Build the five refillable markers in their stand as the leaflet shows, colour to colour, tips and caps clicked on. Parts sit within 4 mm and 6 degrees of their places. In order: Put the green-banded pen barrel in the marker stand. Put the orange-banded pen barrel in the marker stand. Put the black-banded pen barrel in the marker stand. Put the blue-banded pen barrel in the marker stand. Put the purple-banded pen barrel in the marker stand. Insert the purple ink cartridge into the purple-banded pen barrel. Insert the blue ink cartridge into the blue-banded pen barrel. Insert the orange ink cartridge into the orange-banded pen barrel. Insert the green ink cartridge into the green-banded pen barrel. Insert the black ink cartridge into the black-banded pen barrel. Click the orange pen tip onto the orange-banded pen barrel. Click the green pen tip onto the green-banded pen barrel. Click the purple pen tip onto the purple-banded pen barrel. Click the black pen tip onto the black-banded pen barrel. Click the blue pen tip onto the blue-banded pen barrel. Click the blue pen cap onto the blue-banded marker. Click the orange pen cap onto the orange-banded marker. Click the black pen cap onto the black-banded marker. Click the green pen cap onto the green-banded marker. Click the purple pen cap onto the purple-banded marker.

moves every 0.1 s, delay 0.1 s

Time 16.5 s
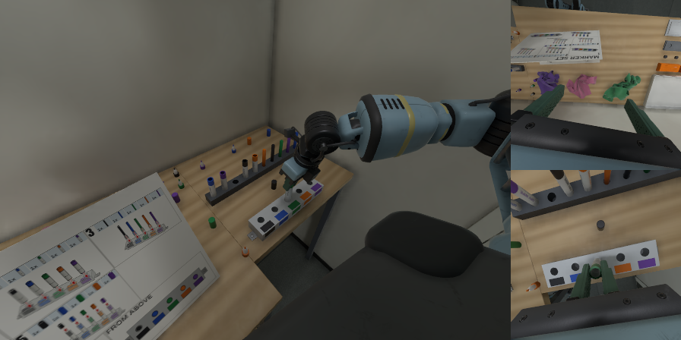C542 R526610348483597519576500565019e608539319 L374512256500600500415500448110e396484187 E469542

R500513500
hold
hold
R500502500499500500514
hold
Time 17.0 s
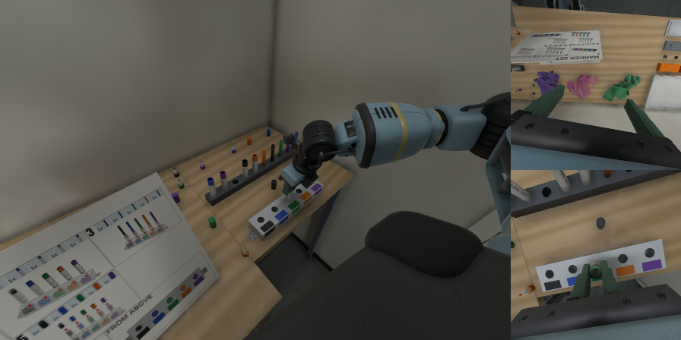C542 R526613348483597520576500565019e607540319 L374512256500600500415500448110e396484187 E469542

hold
hold
R500494500
R500484501
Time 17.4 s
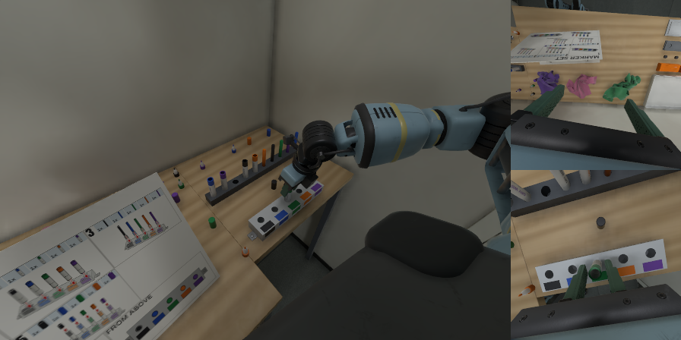C542 R526613348483597519576501565033e608540319 L374512256500600500415500448110e396484187 E469542

R494479509
R483481523e483487511
R474486535e469487516
R470490540e464490518
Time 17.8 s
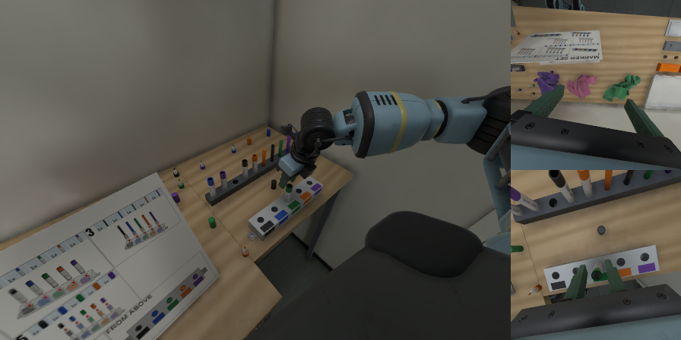C542 R521605355483597519576501565033e601536323 L374512256500600500415500448110e395484187 E469542

R470493541e461495517
R470493541e462497515
R471494540e461498513
R472496539501499500500e461501511
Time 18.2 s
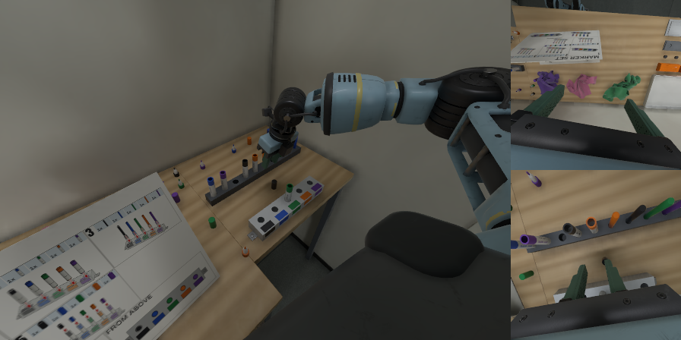C542 R510602370483597518576501565033e588534328 L375512256500600500415500448110e396484187 E469542

R476499533e466502508
R485506521e477505505
R493507511e489504502
hold
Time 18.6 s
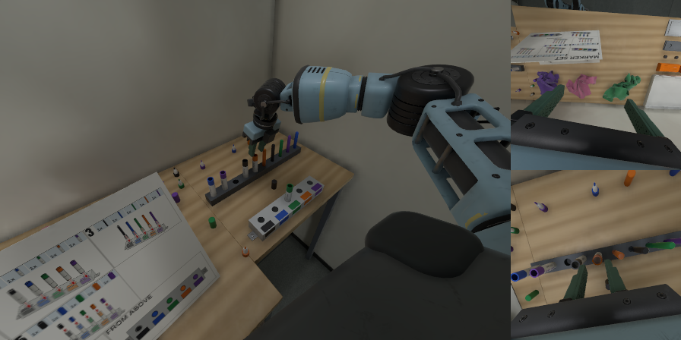C542 R500603384483597519576500566033e573535332 L374512256500600500415500448110e396484187 E469542

R500501501
hold
hold
R500511502
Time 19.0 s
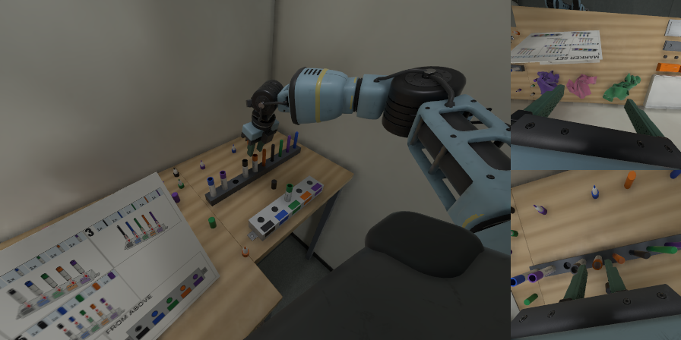C542 R500603384483597519576500565033e572535332 L375512256500600500415500448110e396484187 E469542

R500521503500501500500
R500524502
R499519501
R500511500
